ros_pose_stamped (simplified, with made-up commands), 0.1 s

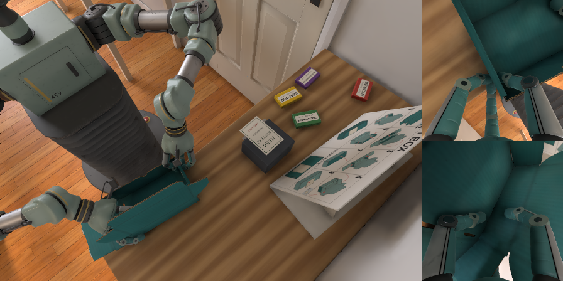R 610 -67 27, 61 53 -59, 73 -9 68, 43, tips 0 -22 142, 28 16 145, -29 18 146. L 544 126 30, 23 -27 -94, -12 -96 24, 5, tips 0 17 146, 7 -5 145, -5 -6 145. Base. Camera 854 57 804, -37 23 -90, 65 76 -7
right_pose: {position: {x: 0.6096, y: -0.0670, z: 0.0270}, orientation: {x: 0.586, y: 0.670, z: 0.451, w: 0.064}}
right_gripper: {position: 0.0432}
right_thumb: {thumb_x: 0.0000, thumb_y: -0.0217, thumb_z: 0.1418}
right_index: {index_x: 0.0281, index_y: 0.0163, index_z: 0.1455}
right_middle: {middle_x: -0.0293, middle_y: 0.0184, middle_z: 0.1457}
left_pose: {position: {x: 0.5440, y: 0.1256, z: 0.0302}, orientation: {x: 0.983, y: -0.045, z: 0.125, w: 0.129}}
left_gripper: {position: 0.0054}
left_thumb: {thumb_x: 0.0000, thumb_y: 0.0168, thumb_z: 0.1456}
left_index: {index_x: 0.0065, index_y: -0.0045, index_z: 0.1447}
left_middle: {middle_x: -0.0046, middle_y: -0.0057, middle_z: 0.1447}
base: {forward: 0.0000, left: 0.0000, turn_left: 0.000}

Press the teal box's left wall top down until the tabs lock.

right_pose: {position: {x: 0.6077, y: -0.0659, z: 0.0205}, orientation: {x: 0.589, y: 0.670, z: 0.448, w: 0.061}}
right_gripper: {position: 0.0579}
right_thumb: {thumb_x: 0.0000, thumb_y: -0.0366, thumb_z: 0.1468}
right_index: {index_x: 0.0319, index_y: 0.0179, index_z: 0.1458}
right_middle: {middle_x: -0.0333, middle_y: 0.0194, middle_z: 0.1467}
left_pose: {position: {x: 0.5444, y: 0.1241, z: 0.0292}, orientation: {x: 0.982, y: -0.046, z: 0.125, w: 0.131}}
left_gripper: {position: 0.0000}
left_thumb: {thumb_x: 0.0000, thumb_y: 0.0082, thumb_z: 0.1417}
left_index: {index_x: -0.0036, index_y: 0.0025, index_z: 0.1385}
left_middle: {middle_x: 0.0053, middle_y: 0.0025, middle_z: 0.1377}
